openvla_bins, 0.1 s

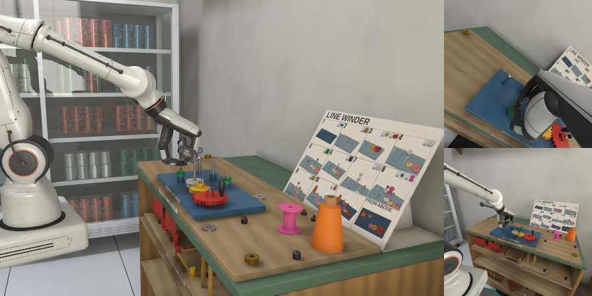R -127 58 1238, -2 98 19, 93 -6 37, 2, tips 24 49 154, 26 83 156, 9 63 92, -14 60 82, -31 58 74. Base. Camera 389, 2 -98 -20

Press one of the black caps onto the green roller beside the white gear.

128 130 128 128 128 128 1 128 128 128 128 128 128 128 128 128 128 128 128 128 128 128 128 128 128
